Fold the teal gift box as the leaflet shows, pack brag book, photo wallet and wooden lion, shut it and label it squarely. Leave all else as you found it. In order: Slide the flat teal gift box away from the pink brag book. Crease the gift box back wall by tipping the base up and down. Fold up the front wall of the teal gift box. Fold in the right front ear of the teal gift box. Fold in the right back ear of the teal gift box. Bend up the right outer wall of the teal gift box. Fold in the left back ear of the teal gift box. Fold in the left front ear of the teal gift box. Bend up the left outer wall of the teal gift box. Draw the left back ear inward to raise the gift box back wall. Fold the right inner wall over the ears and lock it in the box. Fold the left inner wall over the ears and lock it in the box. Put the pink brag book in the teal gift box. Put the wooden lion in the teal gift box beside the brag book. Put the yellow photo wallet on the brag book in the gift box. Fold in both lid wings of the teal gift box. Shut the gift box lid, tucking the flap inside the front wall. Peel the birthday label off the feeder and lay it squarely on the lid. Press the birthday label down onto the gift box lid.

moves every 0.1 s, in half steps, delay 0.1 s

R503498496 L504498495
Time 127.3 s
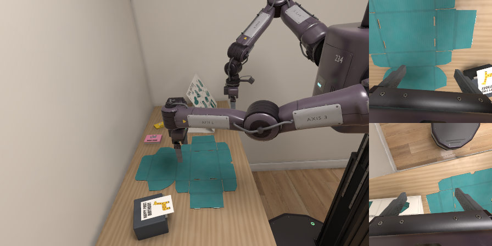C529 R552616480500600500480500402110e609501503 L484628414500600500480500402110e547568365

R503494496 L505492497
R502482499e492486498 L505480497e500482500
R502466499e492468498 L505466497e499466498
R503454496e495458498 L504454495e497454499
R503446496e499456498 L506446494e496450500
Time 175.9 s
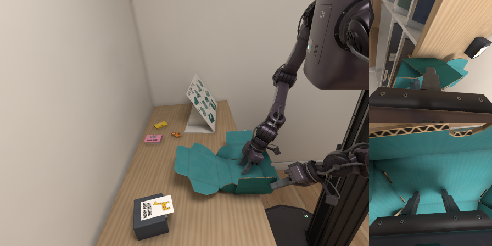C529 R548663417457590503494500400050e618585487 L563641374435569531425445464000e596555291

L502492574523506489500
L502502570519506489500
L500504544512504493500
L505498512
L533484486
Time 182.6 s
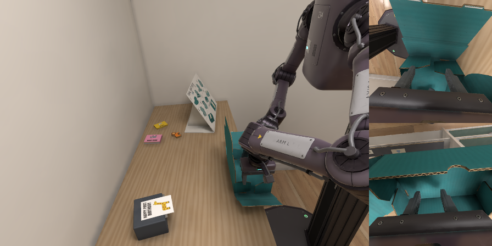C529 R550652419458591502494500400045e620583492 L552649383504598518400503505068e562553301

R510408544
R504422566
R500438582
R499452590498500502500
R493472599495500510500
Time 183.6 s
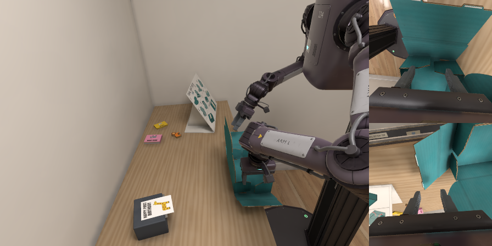C529 R548633465444583492495487401045e658570506 L552649383503598518400502505068e562553301

R497520552490502507500
R499506516
hold
hold
hold
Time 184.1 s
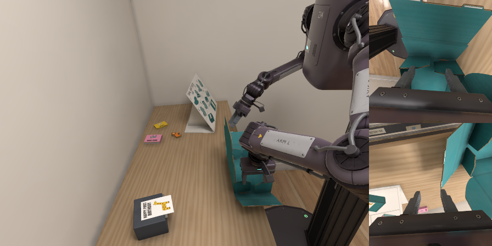C529 R548636472442581489494483402045e660567508 L552649383503598518400502505068e562553301

hold
R502500498
R504500496
hold
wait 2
R500522504498500500500
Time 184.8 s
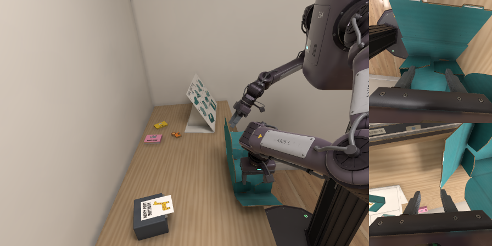C529 R548636472442581489494483402045e660567508 L552649383503598518400502506068e562553301

R501544510496500500500
R501552512496500500500
R502546506494500500500
R501526480488500503500
R497502450482500503500
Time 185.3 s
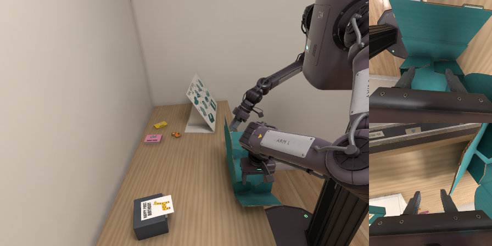C529 R548647473442580485494478403045e659570505 L552649383503598518400502506068e562553301

R497492436478500501500
R500494430476500499500
R500500430474498499500
R500500432474498501500
R500500434472500502500
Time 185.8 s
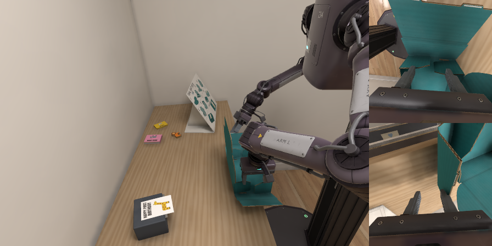C529 R547645457441574468495457410045e659574500 L552649383503598518400502506068e562553301

R499494444470500502500
R499496448468498502500
R497498446470498502500
R497500446480500501500
R497504448490500501500
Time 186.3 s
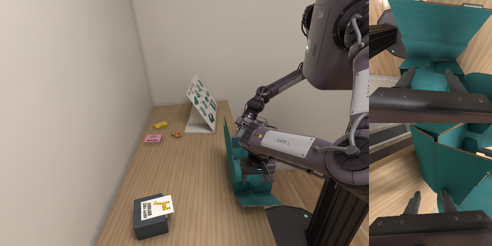C529 R546645442440561449496434425045e657578494 L552649383503598518400502506068e562553301

R500508456504500500500
R500512462518500499500
R500514470528500498500
R501514482532498498500
R501514490534498498500
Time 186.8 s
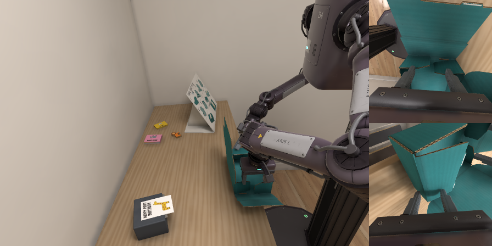C529 R545647433439567457495443418045e657581488 L552649383503598518400502505068e562553301

R502516492534500496500
R502518492534500496500
R502520494532498494500
R502524496532498492500
R502528498532498490497e464512492
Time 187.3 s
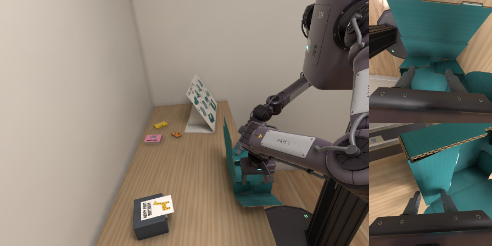C529 R545650432442579480494472404045e653584483 L552649383503598518400502505068e562553301

R502526502526498493500
R502524506518498495496
R503524510516500497500
R505524510516500499500
R505528512516500501500
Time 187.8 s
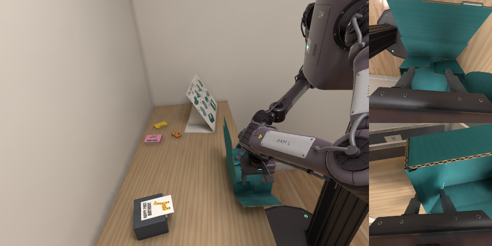C529 R545656432445583496494492401041e646586482 L552649383503598518400502505068e562553301

R503532510516500501466
R503520510
R502508508504500500500
R503506510
R503506510
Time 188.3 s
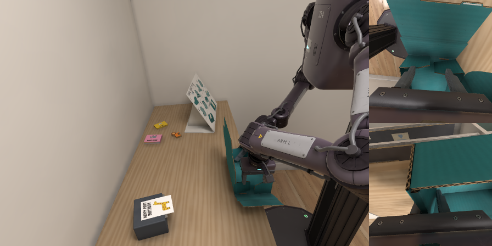C529 R545660433443582501494498400023e644586482 L552649383503598518400502506068e562553301

R503504510
R502506508
R502510502
R502518502
R502524502502500498497
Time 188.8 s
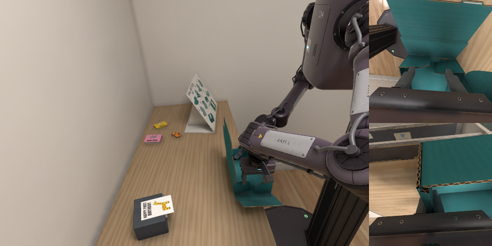C529 R545660435444582503494500400009e644586482 L552649383503598518400502506068e562553301

R502530502502502498508
R502530504500502498500
R504530504
R504532504
R504534504
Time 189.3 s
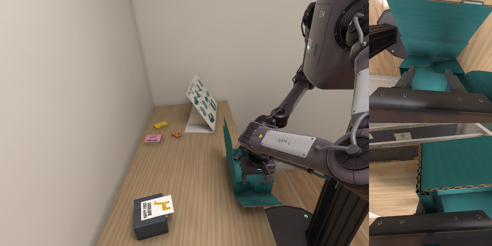C529 R546662435444583503495500400010e644586481 L552649383503598518400502506067e562553301

R500524504
hold
hold
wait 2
L505484490500494500477
L509462479502486502500
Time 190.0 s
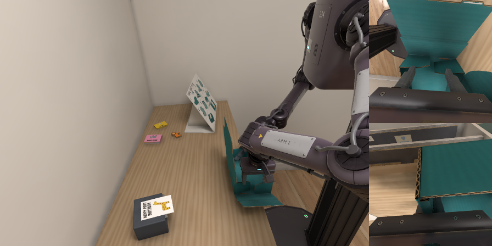C529 R546662435445584503494500400010e644586481 L552647382503598518400502504068e562552300

L501462476506478504500
L495480474508470504500
L490490472510466503500
L488492469510466505500
L486492467510466505500
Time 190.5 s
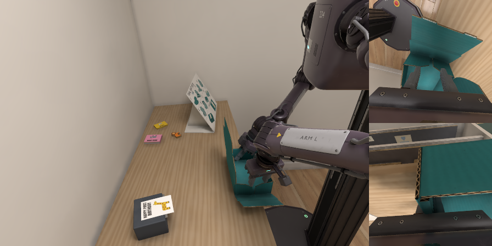C529 R546662435445584503494500400010e644586481 L551641375493596525403499476044e568539290

L486492469510466505500
L488492469508464506500
L488494469508466506500
L488494469510466505500
L488496469510466505500
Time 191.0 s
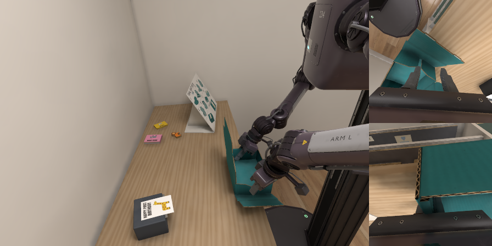C529 R546662435445584503494500400010e644586481 L548639365479593529416498445044e572527285

L488496471510466505500
L488498473510466505500
L489500475510466503500
L491502474510466503500
L491502476508466506500
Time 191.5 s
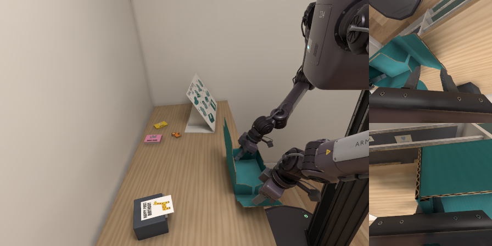C529 R546662435445584503494500400010e644586481 L546639357465589529439502421044e574521284

L491502474508466506500
L491502474510466505500
L491502474510464505500
L491502476508464506500
L489502477508466506500
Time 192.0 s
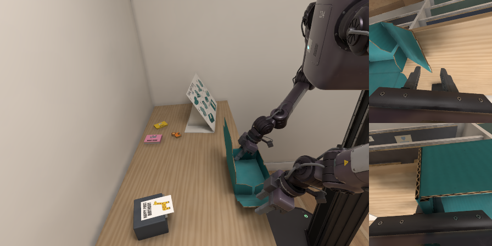C529 R546662435445584503494500400010e644586481 L543639350452585522468507405044e575522284

L491502476510466505500
L491504476510466505500
L492516470510472503500
L492526464512480501500
L495518476508490502500
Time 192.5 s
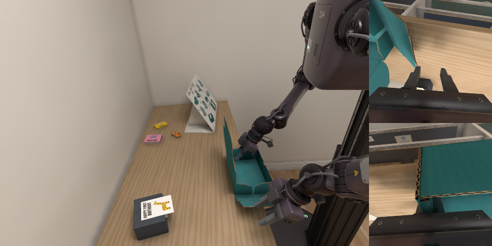C529 R546662435445584503494500400010e644586481 L541642341444581517495517402044e576526284

L498506494
hold
hold
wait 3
L498500504
hold
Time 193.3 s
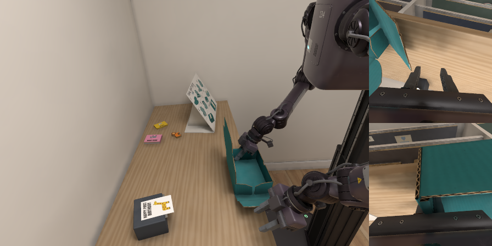C529 R546662435445584503494500400010e644586481 L541643341443580517496518402044e576526284

hold
hold
L496528506504500500500
L495550514508502500500
L496530534514502499500
L499498556520500499500
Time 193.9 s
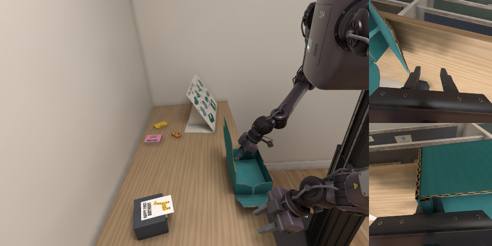C529 R546662435445584503494500400010e644586481 L540650343443580521495522403044e577533285

L504484568522500497500
L504484570522500497500
L504490572522500499500
L504492570524500499500
L504494570528502498500
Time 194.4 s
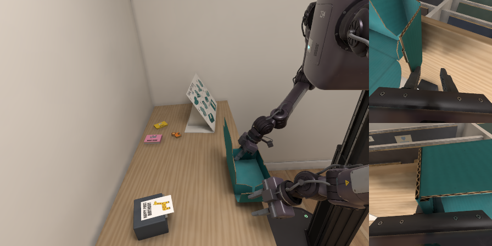C529 R546662435445584503494500400010e644586481 L541646360444574537496543410044e577537286

L501496560532502498500
L501498558534500498500
L501498558530500498500
L503500556522500499500
L503504552
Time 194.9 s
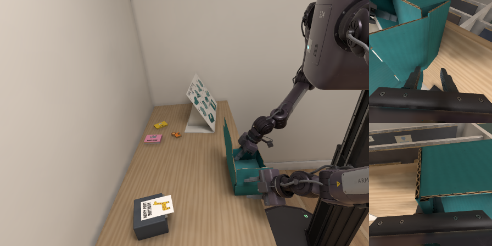C529 R546662435445584503494500400010e644586481 L542645376445561557497567425044e579546289

L500510544494502500500
L500512538482502501500
L502512530474500501500e493528518
L501514520468500502500e493526516
L499514512466500500500
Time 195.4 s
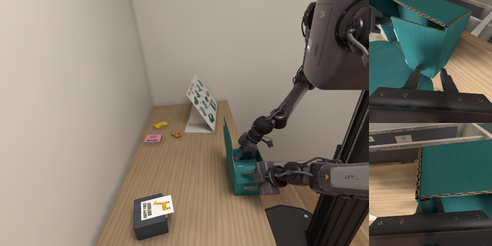C529 R546662435446584503494500400010e644586481 L542647385444567550496557418044e579554293

L500514508466500500500
L500518508466502500500
L498520506466502498500
L498524504466502496500
L498526502468502496497
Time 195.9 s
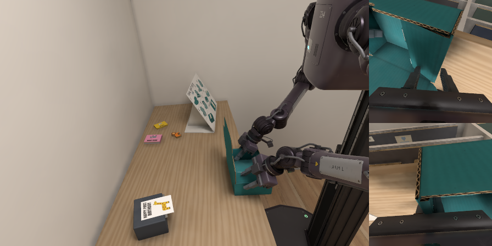C529 R546662435446584503494500400010e644587481 L542651387444579526496529404045e579563300

L498524498476502497500
L500524494482500497500
L499522490482500499500
L499522490482500501496
L499528490484500501500
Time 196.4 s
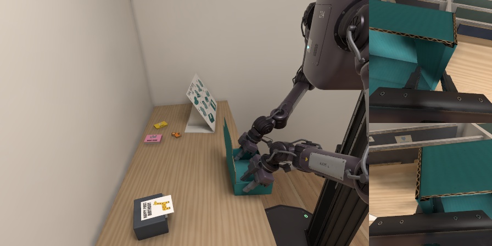C529 R546662435446584503494500400010e644587481 L542656386445583510495509401040e579569306

L499532490484500503467
L500522492
L500510492
L499508490
L499508490
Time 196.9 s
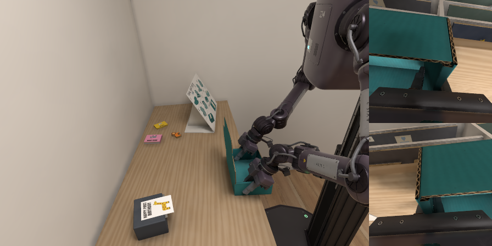C529 R546662435446584503494500400010e644587481 L542660385444582505495503400024e579571309

L499506488
L499506488
L499512490
L500520492
L500526498
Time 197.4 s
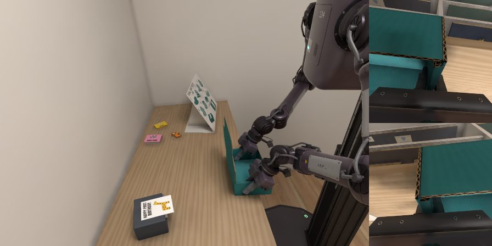C529 R546662435446584503494500400010e643587481 L542660383443582504495502400009e580571308

L500532500e497508510
L500532500
L498528500
L498526500
L498528500
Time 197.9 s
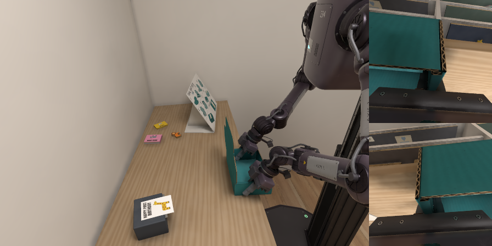C529 R546662435446584503494500400010e643587481 L542662383444583503495500400009e579571309

hold
hold
hold
hold
hold
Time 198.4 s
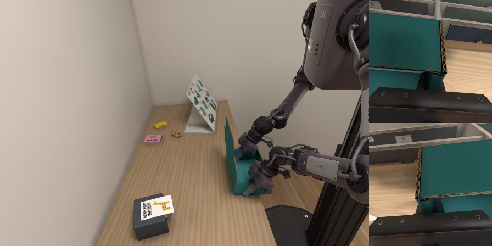C529 R546662435446584503494500400010e643587481 L542662383445583503495500400009e579571309

hold
R496508500 L496512498
R490498497 L490500499500502502500
R478494499500508504500 L466498504500510502500
R468492504500518504500 L442496509500518502500
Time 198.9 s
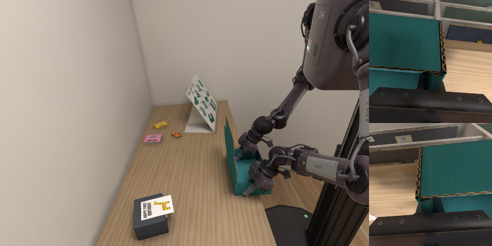C529 R545662435446584504493500400010e642587480 L541662383444583503494500400009e578571308

R470494504500520504500 L437496512500522500500
R472496504500522502500 L439498513502522500500
R472496504500522502500 L439498515502520500500
R472498504500520502500 L439500515500520498500e474490503
R472498504500520502500 L439500517500522498500
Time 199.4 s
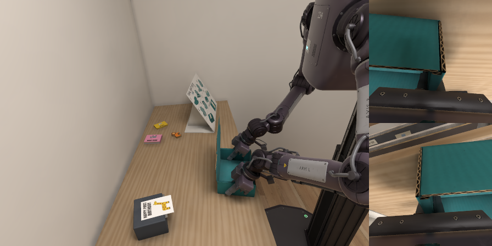C529 R536662436447583515474501403010e635589472 L522662386446583515474500403009e573567306

R474498501500520502520 L441498517500520500521
R484498501500512502500 L466498510500512500500
hold
hold
R504498502
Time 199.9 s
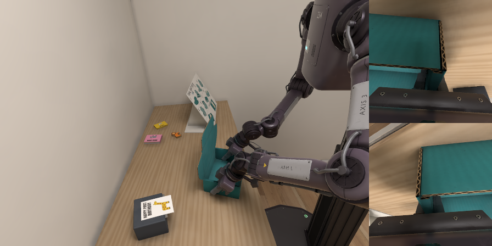C529 R531661436448583521463500407015e631590468 L512661388448583521463500407030e570566307

hold
L500502500
hold
hold
hold
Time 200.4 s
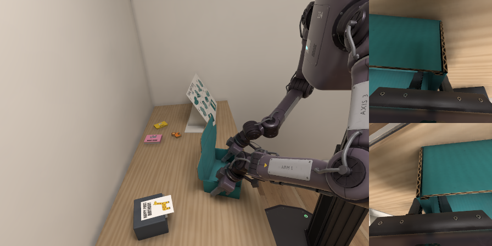C529 R532661436448583521463501407030e631590468 L512662388448583521463500407030e570566307

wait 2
R504500504 L504498502
L506498502
L506500500
hold
R502500502
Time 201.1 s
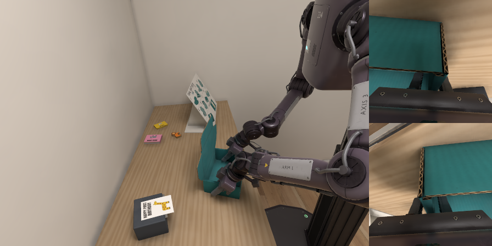C529 R532661437448583521463501407030e631590468 L513662388448583521463500407030e570566307

hold
R512480497 L512480495
R529446488e507498522 L529446486
R541422482 L541422482
R543416482 L545416480
R546432493500494496500 L548432491498504498500
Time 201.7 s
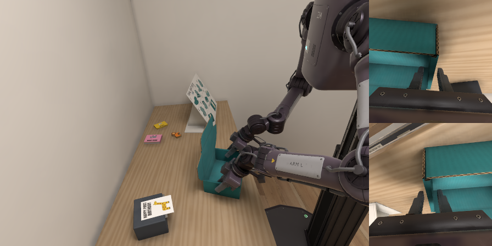C529 R538649434448583521464500407030e632589473 L519649385448583521463500407030e572557298

R547458515499484488500 L551460511496508492500
R550476531499476484500 L554480527493512490500
R550482537497474484500 L554484533493514490500e494502504
R552482535497474482500 L556484531493516488500
R554482533497474482500 L558486527493516488500
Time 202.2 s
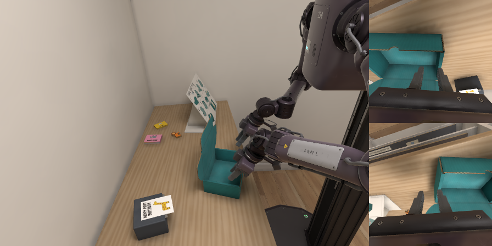C529 R551639439455589510482502402030e645585486 L533640389456587522454499411030e571554297

R552480531499472482500 L557488525493514488500
R552480531499472484500 L557486525493514488500
R550480533497474484500 L556484527495514488500
R550482533497474482500 L556486529493514488500
R540486528499480486500 L543490522496512492500
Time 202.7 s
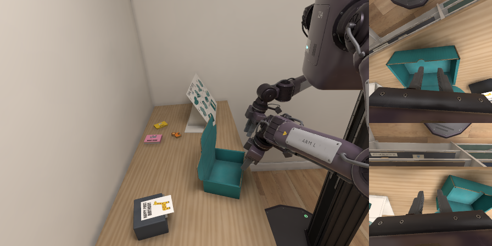C529 R565634448470595498508501400030e669579473 L548636397469593522442500419030e573561301

R521494515 L521496509
hold
hold
hold
hold
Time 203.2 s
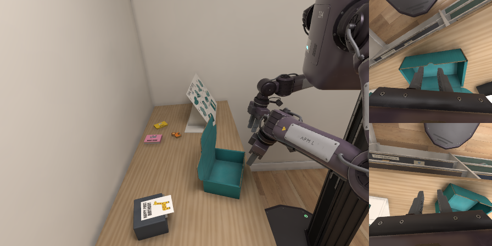C529 R568633451474597496514500401030e671578469 L552635399473594522439500421030e574563302

L504498500498500500500
hold
L502498500
hold
hold
B501499500
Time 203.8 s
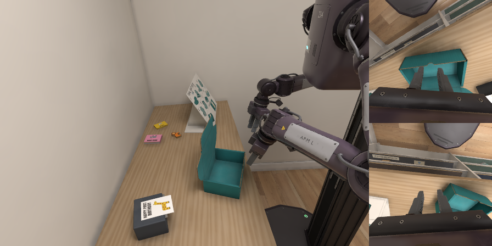C529 R569633451474597496514500401030e671578469 L552635399473594521439500421030e574563302

B502495497
R502500500500498500500 L502500500 B506488492
L502500504500500500500 B510480486
R503500508 B515471480
B518463475
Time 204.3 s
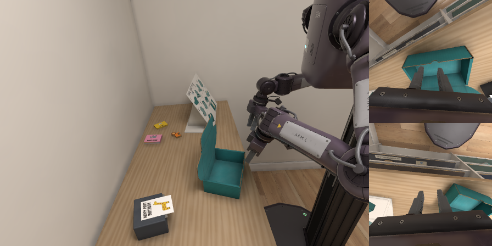C529 R569632459474597497512501401030e673578476 L551635407473594522436500423030e569563314

B521456471
B524450468
B526446464
B527443462
B528441460
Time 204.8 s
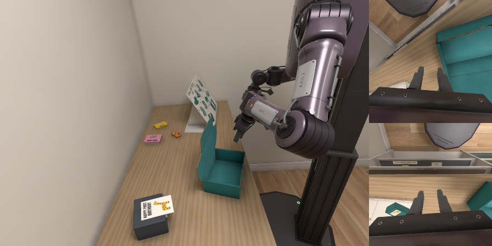C529 R573633496474597500500500400030e678578501 L549635447476594525427500431030e555563353

B529439460
B529439460
B528441461
B526444462
B524448465
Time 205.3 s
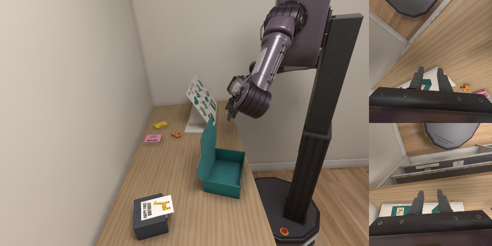C529 R585633541474597504484500401030e690578530 L553635497481594528418500443030e544563402

B523452468
B520459472
B517466477
B513474482
B509481487
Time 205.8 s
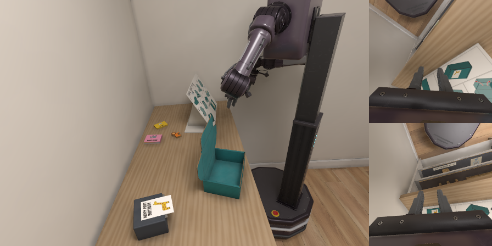C529 R597633572475597507474500404030e699578547 L561635530484594530412500452030e542563434

B505490493
hold
hold
hold
hold
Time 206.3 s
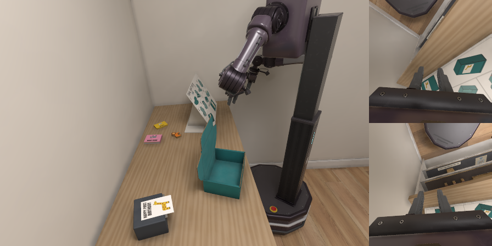C529 R599632575475597507472500404030e700578549 L562635535484594531411500454030e542563438

hold
hold
hold
hold
hold
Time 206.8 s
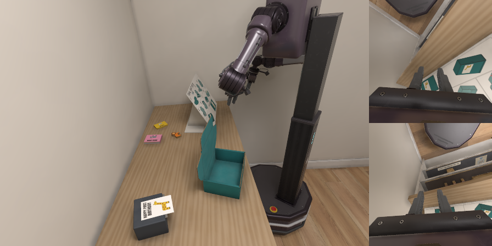C529 R599633576475597507472500404030e700578549 L562635535484594531411500454030e542563438

E502500
E516500
E543500
E577500
E607500
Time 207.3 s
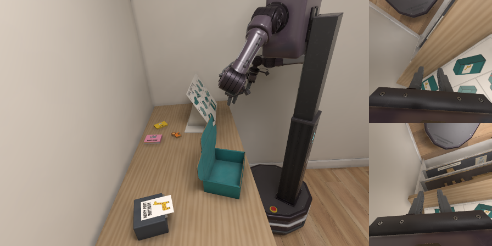C529 R599632576475597507472500404030e700578549 L562635535484594531411500454030e542563438

E625500
E629500
E618500
E591500
E555500
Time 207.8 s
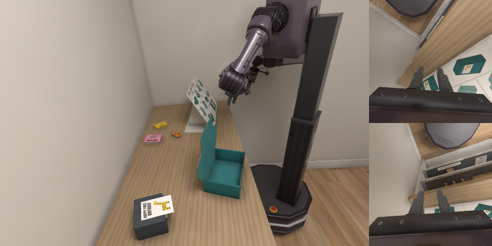C529 R599632575475597507472500404030e700578549 L562635535484594531411500454030e542563438

hold
hold
hold
hold
hold
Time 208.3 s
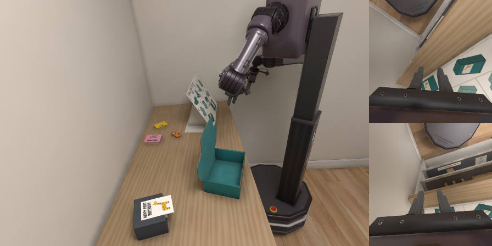C529 R599632575475597507472500404030e700578549 L562635535484594531411500454030e542563438

hold
L475498466501502492540
L448496433504502486540
L438494420504500484540
L438496422504500484540
L436498425503498484540
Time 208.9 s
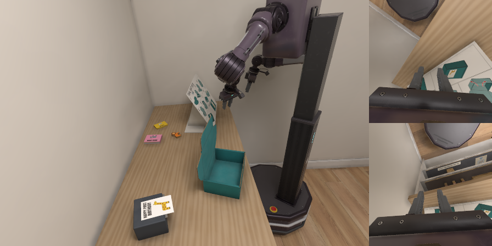C529 R599632575475597507472500404030e700578549 L549634519495594533412511455043e536541426

L435500427502494486540
L433502428501490487540
L433502428500488489529
L431504432499486491500
L428508433499484493500
